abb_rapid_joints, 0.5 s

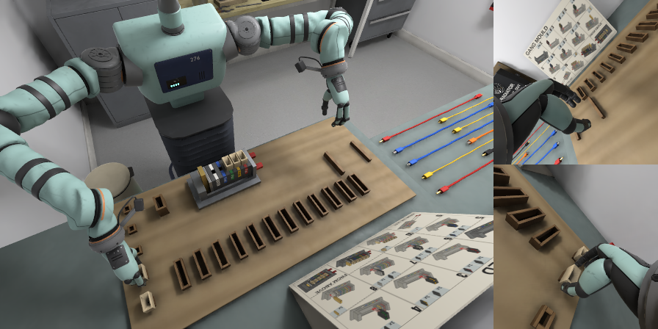R joints 94 77 -87 93 -123 56 -146, 635 -311 42, 0 0 -100, 100 0 0, 19, tips 13 18 104, 13 61 105, 6 36 54. L joints 66 88 -30 121 105 -97 81, 509 299 166, -1 0 -100, -100 0 1, 35, tips 12 -16 104, 18 -63 106, 4 -64 106. Torso joints 169. Camera 864 -145 646, -53 26 -81, 45 89 -1
T_ROB_R: MoveAbsJ [94.3,76.5,-87.3,93.2,-123.3,56.0,-145.9], vmax, fine, tool0;
T_ROB_R: g_MoveTo 18.5;
T_ROB_R: Set_thumb [13.0,17.6,104.2];
T_ROB_R: Set_index [13.1,61.0,105.2];
T_ROB_R: Set_middle [5.6,36.4,53.8];
T_ROB_L: MoveAbsJ [65.7,88.4,-29.7,120.7,105.5,-97.2,80.6], vmax, fine, tool0;
T_ROB_L: g_MoveTo 35.3;
T_ROB_L: Set_thumb [12.3,-15.6,104.4];
T_ROB_L: Set_index [18.0,-63.4,105.7];
T_ROB_L: Set_middle [3.6,-63.7,105.6];
Set_torso [168.9];

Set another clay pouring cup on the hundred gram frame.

T_ROB_R: MoveAbsJ [101.8,78.8,-86.1,96.9,-121.3,65.0,-149.2], vmax, fine, tool0;
T_ROB_R: g_MoveTo 4.0;
T_ROB_R: Set_thumb [14.1,30.1,101.8];
T_ROB_R: Set_index [14.4,48.2,102.3];
T_ROB_R: Set_middle [5.6,37.5,52.9];
T_ROB_L: MoveAbsJ [65.7,88.4,-29.7,120.8,105.5,-97.2,80.6], vmax, fine, tool0;
T_ROB_L: g_MoveTo 35.6;
T_ROB_L: Set_thumb [12.5,-15.6,104.4];
T_ROB_L: Set_index [18.0,-63.5,105.7];
T_ROB_L: Set_middle [3.7,-63.7,105.5];
